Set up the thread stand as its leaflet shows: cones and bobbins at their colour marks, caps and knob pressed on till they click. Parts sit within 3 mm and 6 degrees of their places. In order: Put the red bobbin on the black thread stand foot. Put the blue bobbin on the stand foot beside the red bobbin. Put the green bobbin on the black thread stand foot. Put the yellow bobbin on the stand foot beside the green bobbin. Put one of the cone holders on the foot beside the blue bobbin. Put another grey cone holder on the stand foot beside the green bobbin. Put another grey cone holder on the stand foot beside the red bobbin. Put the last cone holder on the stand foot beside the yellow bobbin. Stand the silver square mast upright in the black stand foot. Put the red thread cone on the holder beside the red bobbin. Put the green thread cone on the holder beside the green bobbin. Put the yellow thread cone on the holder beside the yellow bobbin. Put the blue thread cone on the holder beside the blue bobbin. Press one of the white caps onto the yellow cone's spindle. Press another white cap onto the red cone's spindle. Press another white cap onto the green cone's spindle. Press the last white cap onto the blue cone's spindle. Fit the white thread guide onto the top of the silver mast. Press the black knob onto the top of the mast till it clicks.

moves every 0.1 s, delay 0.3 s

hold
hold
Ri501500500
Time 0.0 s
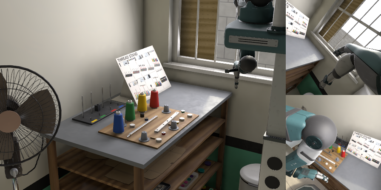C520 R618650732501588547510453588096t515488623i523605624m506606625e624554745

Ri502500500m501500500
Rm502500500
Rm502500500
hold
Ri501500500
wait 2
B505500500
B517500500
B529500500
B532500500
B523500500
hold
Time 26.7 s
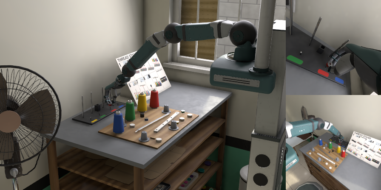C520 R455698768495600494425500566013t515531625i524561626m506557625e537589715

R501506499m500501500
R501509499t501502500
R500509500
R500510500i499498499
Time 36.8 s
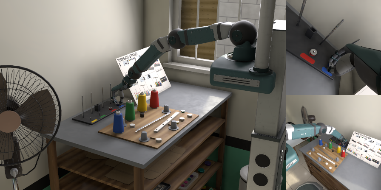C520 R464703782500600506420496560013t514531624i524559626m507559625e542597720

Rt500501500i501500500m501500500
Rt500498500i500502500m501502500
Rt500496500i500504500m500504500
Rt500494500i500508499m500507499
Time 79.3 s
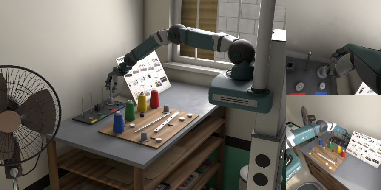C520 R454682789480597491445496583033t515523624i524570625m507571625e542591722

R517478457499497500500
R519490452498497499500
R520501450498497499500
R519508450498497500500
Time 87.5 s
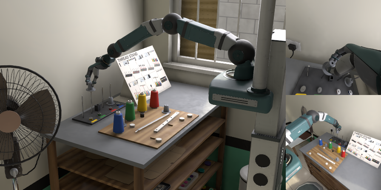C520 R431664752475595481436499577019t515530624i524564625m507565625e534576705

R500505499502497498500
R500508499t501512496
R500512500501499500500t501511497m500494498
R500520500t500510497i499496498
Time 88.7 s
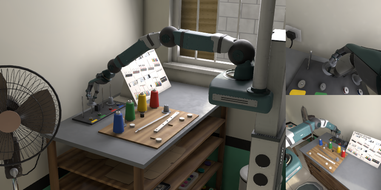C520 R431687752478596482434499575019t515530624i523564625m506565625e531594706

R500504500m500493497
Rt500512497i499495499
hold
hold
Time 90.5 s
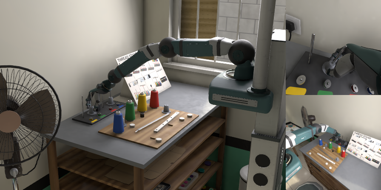C520 R431699752477596482434499575032t515523624i524570625m507570625e531604706

R502455499
R505449495500499499500
R511451490
R521462481
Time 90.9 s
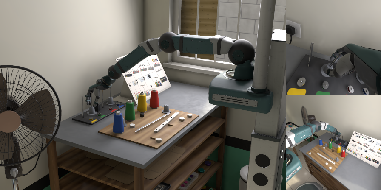C520 R431691752477596482434498575032t515523624i524570625m507570625e531596706

R531476473499499500500
R536495468
R537510466499499499500
R536520466499498499500
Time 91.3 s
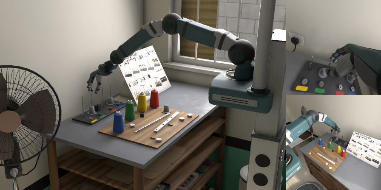C520 R436671748477596482434498575032t515523624i524570625m507570625e535573704

R536524467
R535526468499498499500
R534526468
R533527469499498500500
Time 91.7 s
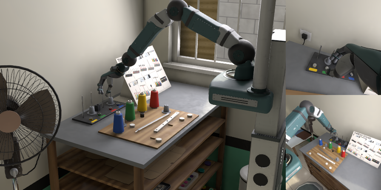C520 R451673734477595481432498574032t515523624i524570625m507570625e539559699

R531527472
R523523478499499500500
R514517486
R507510493
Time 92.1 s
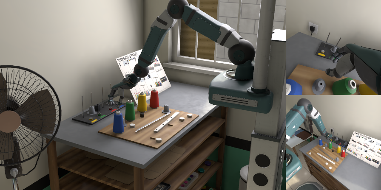C520 R466684721477595479430499572032t515523624i524570625m507570625e539557696

hold
hold
hold
hold
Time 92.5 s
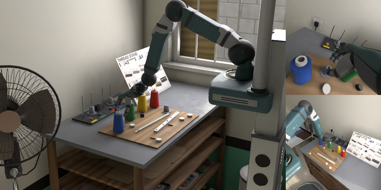C520 R474691714477595478430500571032t515523624i524570625m507570625e537560695

R500508500
R500516500
R500520500
R500518500
R501511500
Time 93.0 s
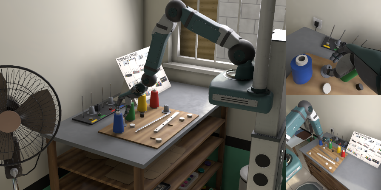C520 R474692714478595478430500571032t515523624i524570625m507570625e537561696

hold
hold
Rt500504500i500497500m500496500
R500500500
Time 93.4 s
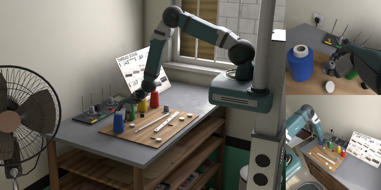C520 R474700714478595478430500571032t515523624i524570625m507570625e534567697

Rt500504500i500496500m500496500
Rt500504500i500497500m500496500
Ri500496500
Rt500504499i500499500
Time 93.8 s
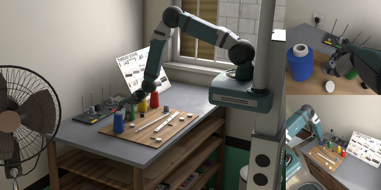C520 R474700714478595478430500571026t515526624i524568625m507567625e534567697

Rt501517495i499494498m499493497
Rt503528490i498489496m499488494
Ri498488496m499487494
Rt502523492m500487495
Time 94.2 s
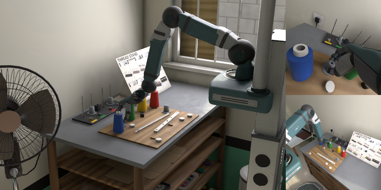C520 R474700714478595478430500571022t515528624i524565625m507565625e534567697

Rt502519493i499490497m500488495
Rt501518494i499491498m500489496
Rt501517495i499492498m499490496
R499499501t501515495
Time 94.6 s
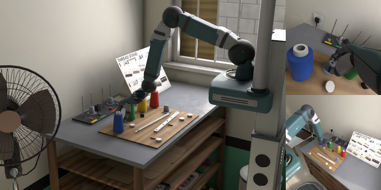C520 R474700714478595478430500571018t515531624i524564625m506565625e534567697

R497493506t501514496i499493498m500491497
R494485512500502500500t501513496i499494498m500492497
R489477523500503500500
R483471534500504500500t501512496
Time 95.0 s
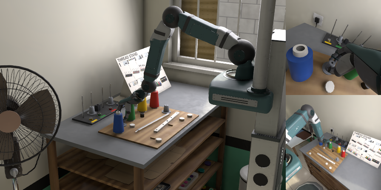C520 R473699714478595478430500571019t515530624i524564625m506565625e534567697

R480470540500505500500
R480470542500505500500
R480471542500505500500t501515496i499493498m500492497
R480471542500505500500t501517495m500491496
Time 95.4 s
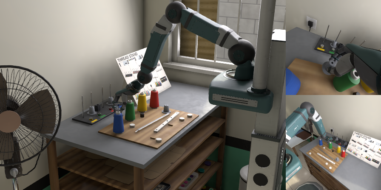C520 R468689726477595480433500575019t515530624i524564625m506565625e537562699

R480471543500505500500i498492498m500490496
R480472543500504500500
R480473543501504501500
R480474543501504501500
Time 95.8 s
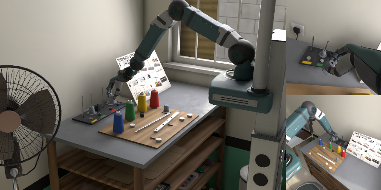C520 R459677743476595481439500579019t515530624i524564625m507565625e541560703

R479477544500504500500
R480483543500504500500t501515496i499493498m499491497
R486496532t502516496
R492506519501502501500t502519494i499492497m499490496
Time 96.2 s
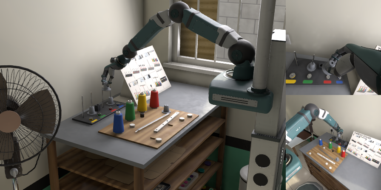C520 R450665761474595483444500583019t515530624i523564625m507564625e542564708

R496507508t502516495i499493498m500491496
R499503503t501513496i499494498m500492497
hold
hold
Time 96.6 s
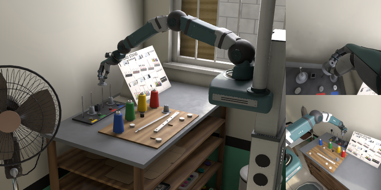C520 R444664773474595483447500585019t515530624i524564625m506564625e540574713

Rt501513497i499495499m500493497
hold
hold
R500502499502498499500
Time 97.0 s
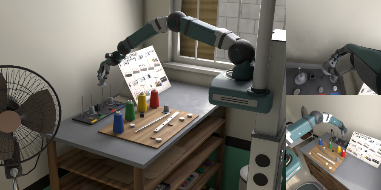C520 R444664773473595484447500585019t515529624i524564625m506564625e540575714

R500504499503495497500t501512496
R500507499502496497500t500511497
R499510500501498499500t500510497i499495499m499494498
R500519500
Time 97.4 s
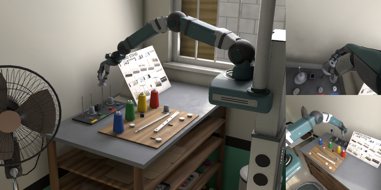C520 R444665773474595485445499584019t515530624i524564625m507564625e540575714

R500527500
R500536500
R500543500
R500545500
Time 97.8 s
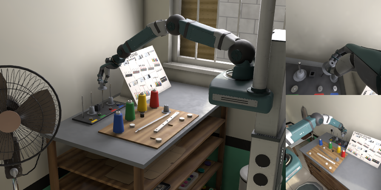C520 R444671773477596485443499582020t515529624i523564625m506564625e539579714

R500544500t501513496i500494498m500492497
R501536500t501514496
R501527500t501510498i500496499m500494498
R501514500t501510497m500493497
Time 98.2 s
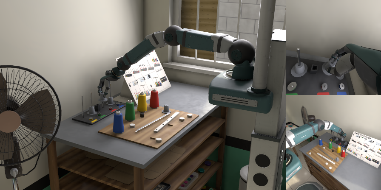C520 R444689773477596485443499582020t515529624i523564625m506564625e537592715

hold
R500500500
hold
Rt501511497i499495498
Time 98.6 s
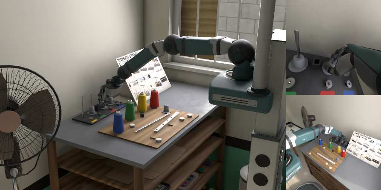C520 R444699773477596485443499582020t515529624i524564625m506565625e537603716

hold
Rt501509498i499496499m500494498
Rt500503499i500499500m500498499
Rt500499500i500501500m500501500
Rt500497500i500503500m500503500
Rt500495500i500505500m500505500
hold
Ri500503500
hold
Rm500501500
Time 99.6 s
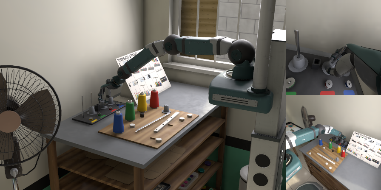C520 R444699773477596485443498582026t515526624i524567625m506568625e537603716

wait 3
R500490500
R500478500
R501463500500499499500
R503453500
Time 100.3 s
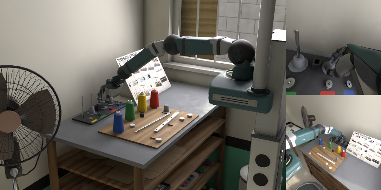C520 R444699773477596486443498582032t515523624i524570625m506571625e537603716

R508447499502498499500
R515449497503496498500
R526456495505493495500
R537466493507491493500
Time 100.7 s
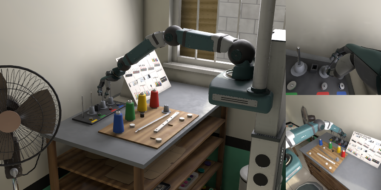C520 R444685773477596486442498582032t515523624i524570625m506571625e537590715

R545480491509489492500
R549493490511487492500
R551503490511487491500
R552509490511487491500
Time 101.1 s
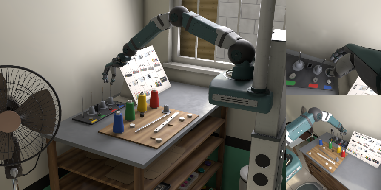C520 R455666772483598492435495576032t515523624i524570625m506571625e544566713

R552512490511487491500
R553513491511488491500
R552513491511489492500
R553513491512489492500
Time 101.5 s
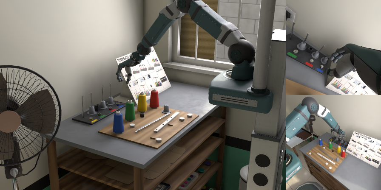C520 R477666768495600506421492561032t515523624i524570625m506571625e552552711

R552513491512489492500
R552515491511491491500
R551517491510492492500
R550522492510493492500
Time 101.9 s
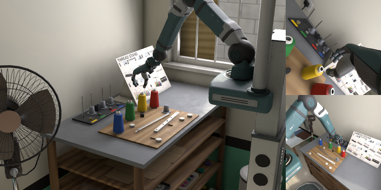C520 R500671764504597524411492546032t515523624i524570625m506571625e558546711

R545528493509494493500
R538533495508496494500
R525531497505497496500
R512524499
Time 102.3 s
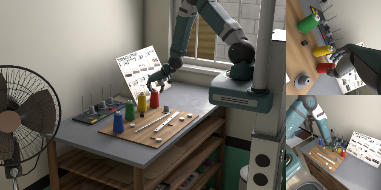C520 R521678760511591540406496533032t515523624i524570625m506571625e562545714

R504513500
hold
R500500500500500500500
hold
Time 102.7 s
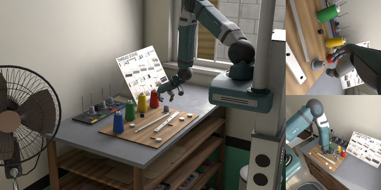C520 R532690759514587548404500528032t515523624i524570625m506571625e560555721

hold
R500508500
R500517500
R500521499
R499518499
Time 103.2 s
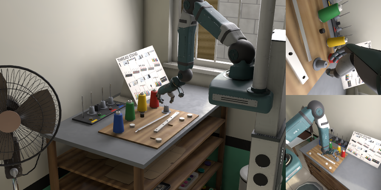C520 R533691759514587548404500528032t515523624i524570625m506571625e560556722

R499511499
hold
hold
Rt500504500i500496500m500495500
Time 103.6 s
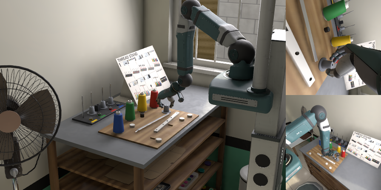C520 R533699759514587548404500528032t515523624i524570625m506571625e557563725

hold
Ri500496500m500495500
Rt500503500i500496500m500496500
Rt500500501
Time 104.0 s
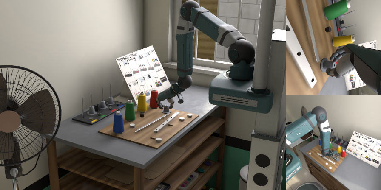C520 R533700758514587548404500528028t515525624i524568625m506568625e557564725

Rt501512497i499495499m500494498
Rt503527490i498489496m499489494
Rt504532487i497487495m499486493
Rt503527490i498488496m499487494
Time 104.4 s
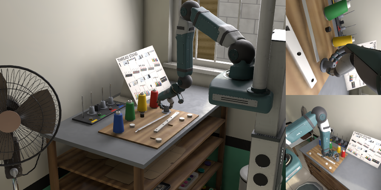C520 R532700758514587548404500528023t515526625i524564625m506565626e557564725

Rt502521493i498489497m500488496
Rt501517495i499491498m500490497
Rt501516495i499492498
Rt501514496i499493498m500491497
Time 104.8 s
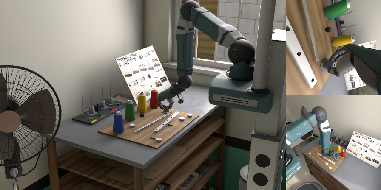C520 R533700758514587548404500528018t515530623i524564625m505564625e557564725

R501499500t501512497i499495498m500493497
R500491500t500510497
R499480500i499496499m500494498
R495466499500499500500
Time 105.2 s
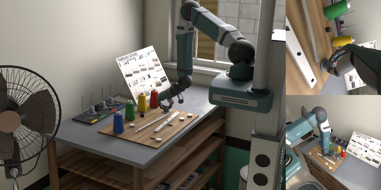C520 R532700758514587548404500528019t515529624i524564625m506564626e557564725

R489456498500497500500t501513497i499495499m500493498
R480455496500495500500t501514496i499494498m500493497
R471459494500494500500
R462467492500493500500t500514496
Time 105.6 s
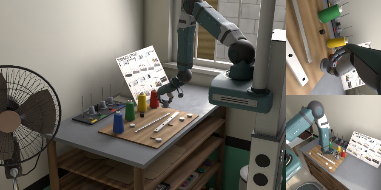C520 R531689758513587548404500527020t515529624i523564625m506564626e559556722

R456474490500491500500t500513497
R452483489500491500500t500513496
R449489489500491500500t501514496
R448493488499491500500
